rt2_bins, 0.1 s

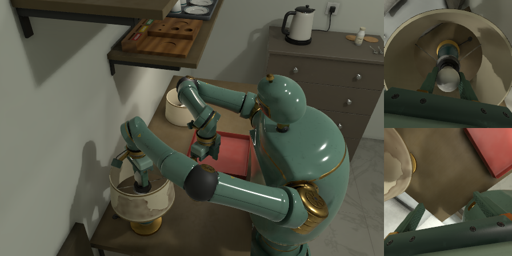R 340 -40 255, -1 0 -100, -69 -73 1, 110. L 566 10 254, 0 0 -100, 53 -85 0, 43. Base. Camera 450 787 1083, -6 -78 -62, -100 6 1

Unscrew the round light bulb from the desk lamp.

0 128 128 128 128 128 128 0 128 128 128 128 128 123 125 128 128 128
